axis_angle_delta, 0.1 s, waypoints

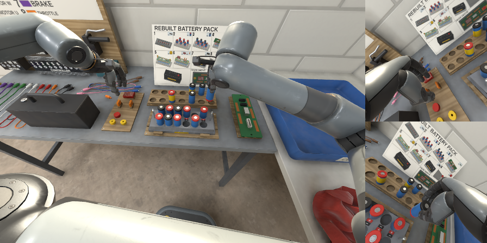R 571 -32 170, 1 0 -100, 100 9 1, 24, tips 17 27 123, 25 68 125, 6 68 125, -13 42 57. L 513 325 163, -1 0 -100, -100 -9 1, 37, tips 17 -20 124, 26 -74 125, 6 -74 124, -13 -40 66. Base. Head 9 52. Camera 125 12 495, 61 10 -78, 16 -99 0

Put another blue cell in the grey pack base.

right position: -8.3 1.2 -0.5; rotation: -0.17 0.87 -0.47 0.7; gripper: 1.0; thumb: 0.1 1.4 -0.3; index: -0.1 -0.6 -0.1; middle: 0.0 -0.8 -0.3; ring: 0.0 -0.1 0.1
left position: 0.0 -0.1 0.0; rotation: 0.18 -0.95 -0.27 0.4; gripper: 3.8; thumb: 0.0 0.0 0.0; index: 0.0 0.0 0.0; middle: 0.0 0.0 0.0; ring: 0.0 0.0 -0.1
base: 0.0 0.0 0.0
head: -0.6 -0.1
